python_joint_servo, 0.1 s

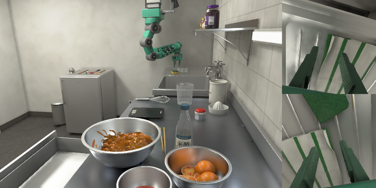R joints -44 -29 40 97 128 138 -97, 259 10 950, 0 0 -100, -100 3 0, 44. L joints 3 -53 47 109 134 129 -141, 265 250 949, -1 0 -100, 100 -2 -1, 44. Torso joints 585. Base. Camera 332 -2599 1360, -19 94 -27, 98 19 -3
right.servo_j([-0.759, -0.511, 0.697, 1.691, 2.227, 2.407, -1.699])
right.gripper.move(0.044)
left.servo_j([0.057, -0.927, 0.823, 1.895, 2.333, 2.258, -2.464])
left.gripper.move(0.044)
torso.move(0.585)
base.move(0.000, 0.000, 0.000)

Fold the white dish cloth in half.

right.servo_j([-0.759, -0.510, 0.697, 1.691, 2.227, 2.407, -1.698])
left.servo_j([0.058, -0.904, 0.818, 1.866, 2.328, 2.255, -2.455])
left.gripper.move(0.034)
